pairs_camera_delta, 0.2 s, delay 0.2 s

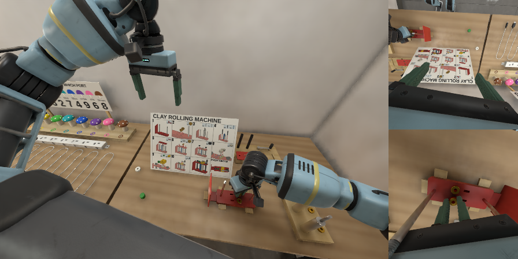R 195 272 556, 0 75 66, -95 19 -23, 18. L -104 -94 386, 0 76 65, -95 -20 24, 110. Base. Camera 616, 0 -76 -65

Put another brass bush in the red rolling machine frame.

R: position x=+0 y=+5 z=+6 grip=-9
